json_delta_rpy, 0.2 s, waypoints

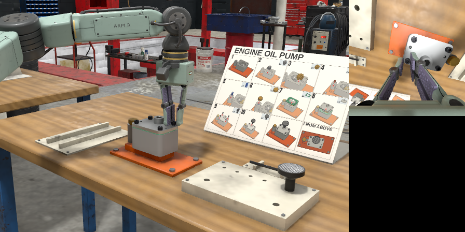R 764 221 118, 0 -1 -100, -65 76 0, 16. Base. Camera 334 -716 420, 40 87 -28, 91 -41 1

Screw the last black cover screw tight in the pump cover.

{"arm": {"position": {"x": 0.9, "y": 0.5, "z": 0.0}, "rotation": {"roll": 0.0, "pitch": 0.0, "yaw": 29.0}}}
